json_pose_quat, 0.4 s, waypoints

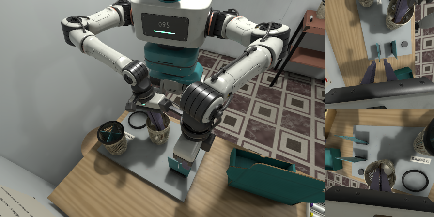R 472 93 96, 5 29 -96, -16 -94 -29, 4. L 598 235 174, 0 0 -100, -99 17 0, 30. Base. Camera 814 247 664, -59 -24 -77, -34 94 -3
{"right": {"position": [0.472, 0.093, 0.096], "rotation": [0.146, -0.986, 0.084, -0.012], "gripper": 0.004}, "left": {"position": [0.598, 0.235, 0.174], "rotation": [0.001, -0.644, 0.765, 0.000], "gripper": 0.030}, "base": [0.000, 0.000, 0.000]}

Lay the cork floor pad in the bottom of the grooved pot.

{"right": {"position": [0.473, 0.094, 0.086], "rotation": [0.146, -0.986, 0.084, -0.013], "gripper": 0.022}}
